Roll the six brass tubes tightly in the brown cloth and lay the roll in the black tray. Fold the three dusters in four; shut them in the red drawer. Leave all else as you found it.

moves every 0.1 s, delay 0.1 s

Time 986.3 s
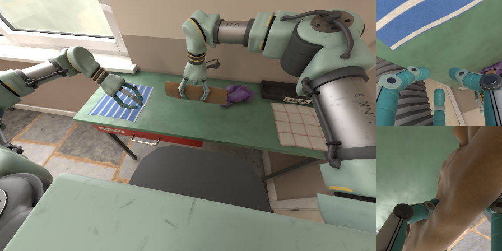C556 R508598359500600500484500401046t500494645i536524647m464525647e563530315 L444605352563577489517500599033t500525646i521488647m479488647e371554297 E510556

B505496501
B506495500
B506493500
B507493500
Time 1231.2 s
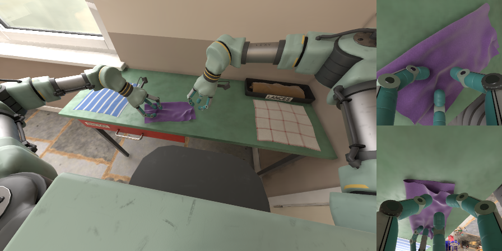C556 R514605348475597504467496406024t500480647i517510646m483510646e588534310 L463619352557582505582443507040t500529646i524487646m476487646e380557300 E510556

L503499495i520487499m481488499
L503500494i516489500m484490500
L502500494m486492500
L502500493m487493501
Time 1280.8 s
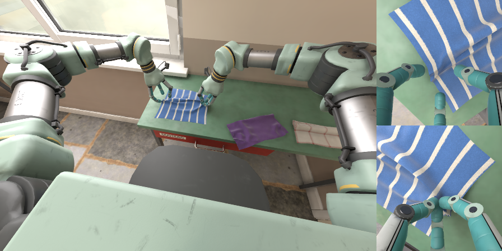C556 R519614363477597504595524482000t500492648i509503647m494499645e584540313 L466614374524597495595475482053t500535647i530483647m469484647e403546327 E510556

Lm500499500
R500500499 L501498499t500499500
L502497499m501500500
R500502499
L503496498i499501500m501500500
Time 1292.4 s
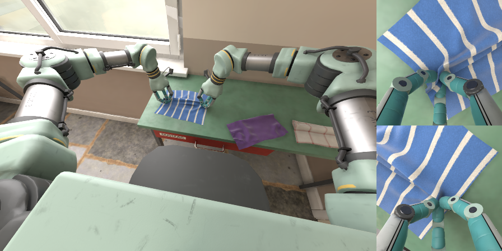C556 R521620361477597504596524483000t500493647i508503647m496501645e585545313 L472624372524597496595475483005t500509649i511495648m491497648e408554326 E510556

Lt500477487i477512484m524512483
Lt500467478i466518471m535518469
Lt500465475i463520466m538520464
hold
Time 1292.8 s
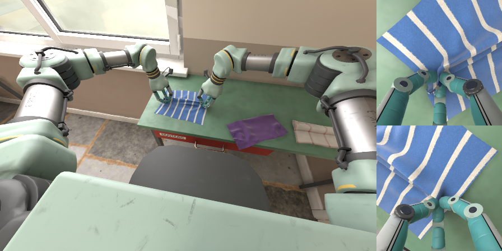C556 R521620361476597504596524483000t500493647i508503647m496501645e585545313 L472624372525597496595475483002t500508648i510495647m492497647e408554326 E510556

Li464520467m537520465
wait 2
Rt500527480i468483470m528486474
R500497499t500506492i487494488m508497491
R499496499t500485499i513509499m483512501
R499494499t500473500i522515500m473518503
R498493499t500471501i526517501m469521504
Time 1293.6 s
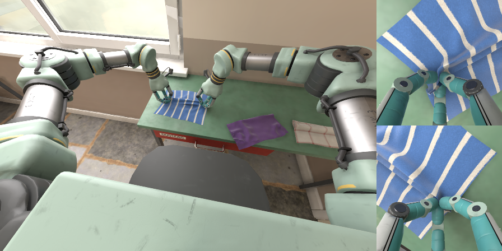C556 R521620361477597504596524483008t500486645i511505644m491504643e585545313 L472624372525597496595475483002t500508648i510495647m492497647e408554326 E510556

R498493499t500482500i517510501m482511502
R498493499t500494500i506504500m494504500 L499501499
R498493499 L500500499
R498493500m501499500 L501499498
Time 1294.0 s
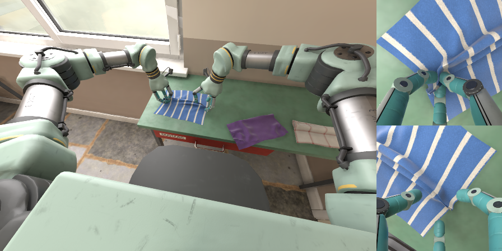C556 R520618361477597504596524483058t500463646i532519646m468519646e585544313 L472624372525597496595475483002t500508648i510495647m492497647e408554326 E510556

R498493500 L502499498
R499493500i500499500 L503498498
R499493499 L503497498
R499493499 L504496498
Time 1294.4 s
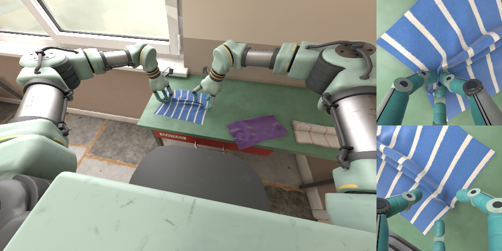C556 R520616361477597504596524483057t500463647i532518646m469518646e585542313 L472624372524597496595475483002t500508648i510495647m492497647e408553326 E510556

R498493499 L504495498
R498493499 L504495498
R498493499 L504495498
R499494498 L503496498
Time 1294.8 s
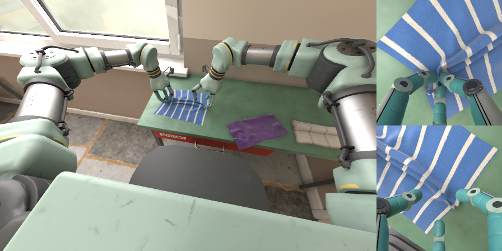C556 R517611363477597504595524482057t500463647i532518646m469518646e582538314 L472620374524597495595475482002t500508648i510495647m492497647e406550328 E510556

R499495499 L503496498
hold
hold
hold
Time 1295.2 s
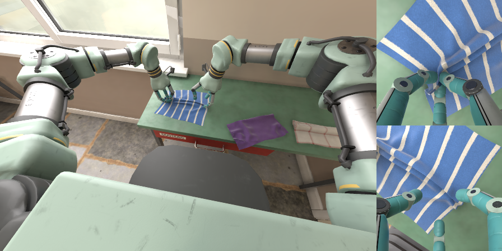C556 R516610363477597504595524482057t500463647i532518646m469518646e581537314 L472619373524597495595475482002t500508648i510495647m492497647e407549329 E510556

hold
R501501498
R500504499
R500509499
R499512500
R499515500
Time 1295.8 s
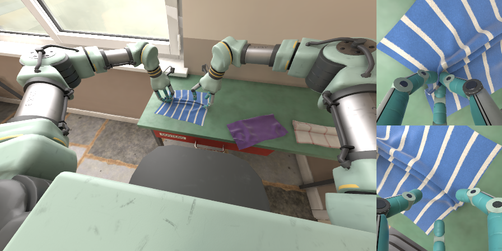C556 R518614361477597504596524483057t500463647i532518646m469518646e583541313 L474622371524597495595475483002t500508648i510495647m492497647e409552326 E510556

R499516501
R500516500
R500515500
R500513499
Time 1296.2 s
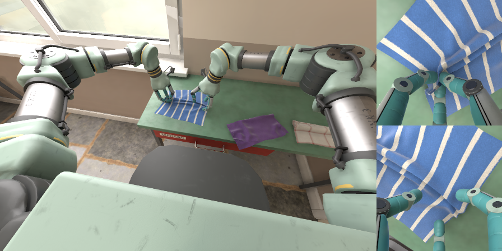C556 R516616364477597504596524482057t500463647i532518646m469518646e580542315 L472619373524597495595475482002t500508648i510495647m492497647e407549329 E510556

R500510499
hold
R501502499
R501501498
